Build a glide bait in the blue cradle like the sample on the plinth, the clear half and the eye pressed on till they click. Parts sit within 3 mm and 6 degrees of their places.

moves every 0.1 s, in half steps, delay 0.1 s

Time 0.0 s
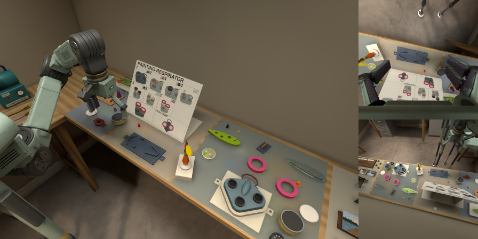C542 R436615378500600500408500538120e373598426

hold
B500499500
B500495500
B500490500
B499485500
B499481500
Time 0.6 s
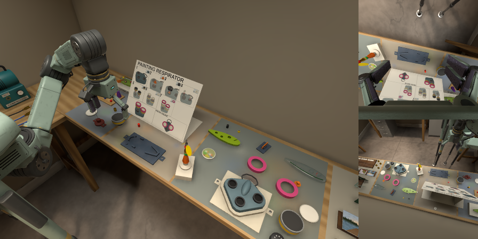C542 R438615378500600500408500538120e374598425

B499477500
B499473500
B498469500
B498466500
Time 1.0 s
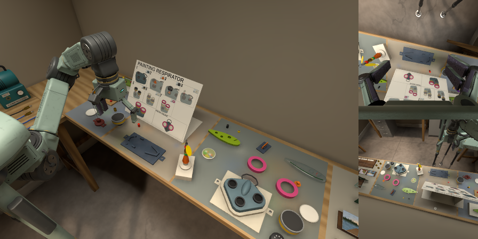C542 R447615374500600500408500538120e383598421

B498463500
B498460501
B498458501
B498459500
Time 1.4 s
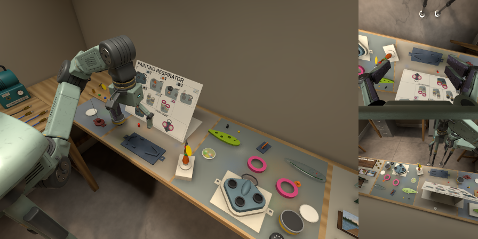C542 R459615368500600500408500538120e398598414

B498458500
B498457500
B498458500
B498460500
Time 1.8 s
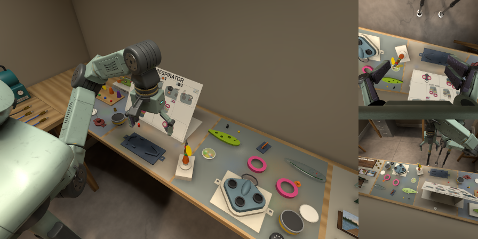C542 R478615359500600500408500538120e415598406

B498460500
B499462500
B499465500
B498468500
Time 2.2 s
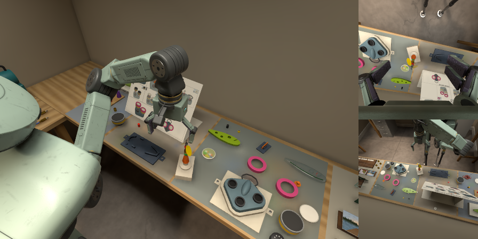C542 R494615351500600500408500538120e430598398

B498472500
B499475500
B499479500
B499483501
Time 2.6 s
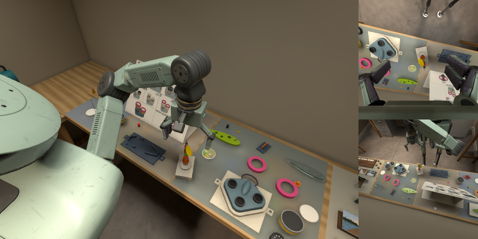C542 R505615346500600500408500538120e442598393

B499488501
B500493500
hold
hold
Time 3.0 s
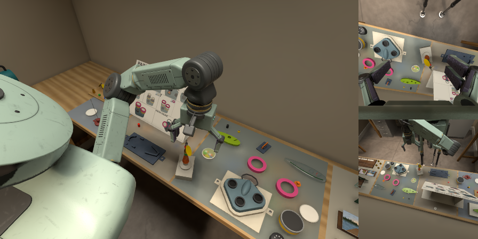C542 R511615343500600500408500538120e447598390

hold
hold
hold
R508502509500496500500
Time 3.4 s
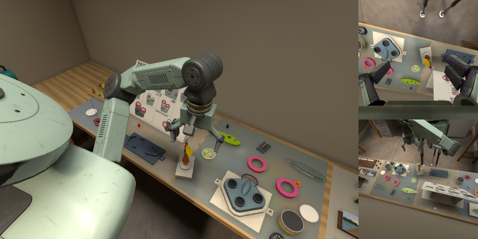C542 R511615343500600500408500538120e447598391

R518502521500490500490
R534508540500480500500
R548514557500470500482
R554522570500464500500
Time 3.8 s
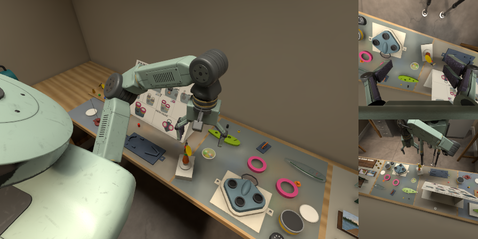C542 R515616348500600500405500531114e448598391

R557530577502460499486
R557534577502460499500
R557538580502458499485
R554542580502458499500
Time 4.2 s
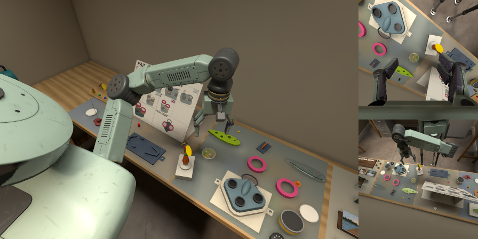C542 R528623366499600500400499498091e450600391

R553546578502458499485
R550548575502460499500
R549552577502460499492
R548558575502458499500
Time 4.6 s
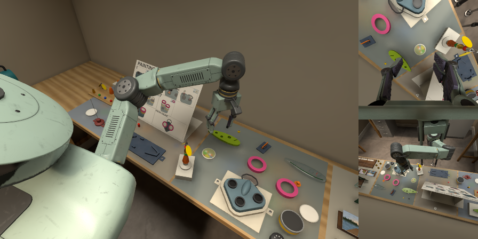C542 R540633383499600499405499468072e455603392

R545562572502458499500
R542566569503458497500
R538570567503460497500
R534576563502460499500
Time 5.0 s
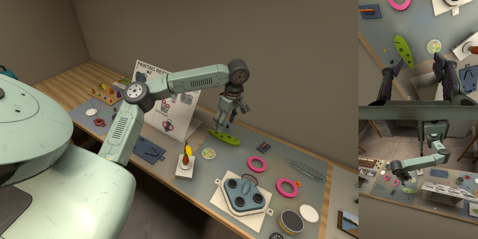C542 R549647399499600500420499440072e462608393

R532582557502460499500
R525580545502464499500
R517574533502472499500
R510556518502484499500
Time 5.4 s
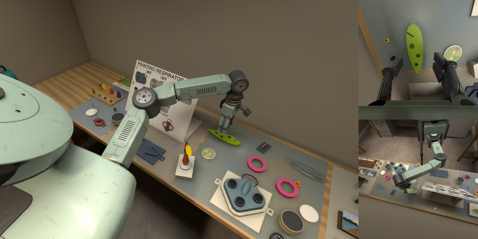C542 R555662409499600500437499422072e467616395

R504534505
R500518500
hold
hold
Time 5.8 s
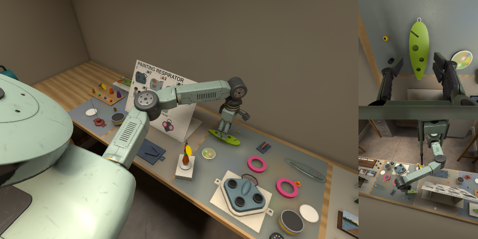C542 R556671411499600500443500418072e468620396

hold
R499508498499498498500
R496518498
R496528498
R499532498
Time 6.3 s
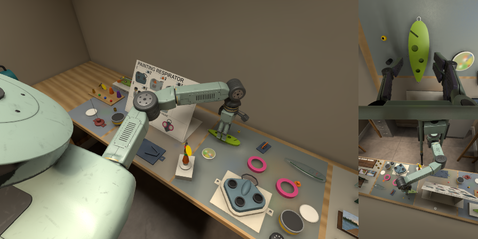C542 R555673411500600500444500417072e467621396

R499530498
R500524500500500500469
R500514500
R500506500
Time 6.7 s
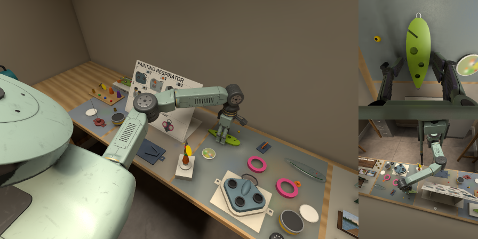C542 R555679411500600500444500417068e466624397

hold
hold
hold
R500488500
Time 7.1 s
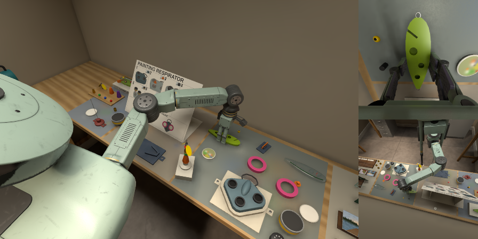C542 R555680411500600500444500417051e466625398

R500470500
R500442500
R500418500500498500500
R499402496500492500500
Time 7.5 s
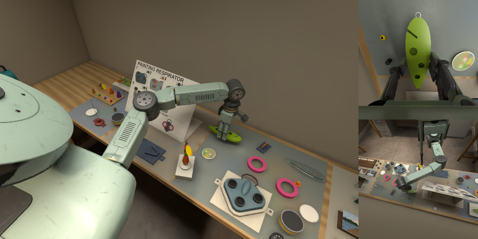C542 R555671411500600500444500417051e466622397

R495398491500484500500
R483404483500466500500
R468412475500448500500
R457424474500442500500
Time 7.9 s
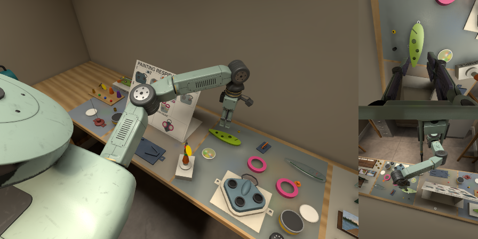C542 R553649408501600500461500408041e467611393

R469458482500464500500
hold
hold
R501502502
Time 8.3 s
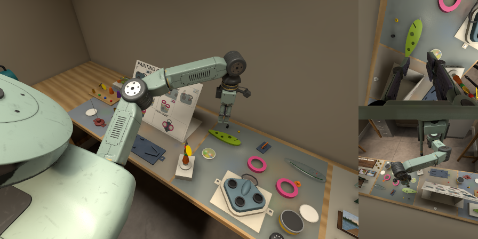C542 R547641405501600500482500402041e461604391

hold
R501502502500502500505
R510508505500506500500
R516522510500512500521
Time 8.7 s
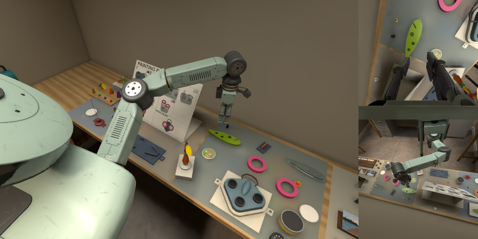C542 R548642406501600500481500402042e461604392

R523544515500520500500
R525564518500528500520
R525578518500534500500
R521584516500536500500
